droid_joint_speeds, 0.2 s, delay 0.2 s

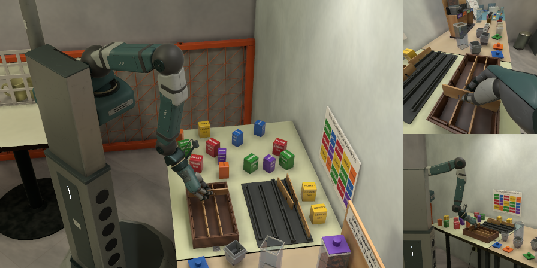R joints 82 66 126 -53 67, 160 -436 75, 60 -27 -75, -64 -73 -24, 0, tips 15 41 125, 21 55 126, 4 55 126. Torso joints 777. Base. Camera -827 -1345 1356, 58 55 -60, 68 -73 -2

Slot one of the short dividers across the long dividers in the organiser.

[-0.03, 0.13, -0.06, -0.07, 0.02, 1.00, 0.000, 0.000, 0.000, 0.000, 0.000, 0.000, 0.000, 0.000, 0.000, 0.000, 0.000, 0.000, 0.00]
